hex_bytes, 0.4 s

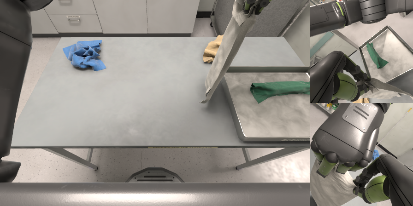R 207 149 411, -4 100 -6, -100 -4 -2, 0, tips 16 34 125, 25 48 125, 7 49 126, -10 43 56, -22 42 51. L 205 152 326, 2 100 7, -100 3 -6, 0, tips 14 -34 125, 25 -47 125, 7 -49 126, -10 -43 56, -22 -41 51. Base. Head 0 58. Camera 1326, 0 85 53, 100 0 0

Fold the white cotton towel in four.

7E08DA9697F9805805FFF8008008008008008008008008008008008008008008007FF8E695D800800800FFF800800800800800800800800800800800800800800800800800800800800
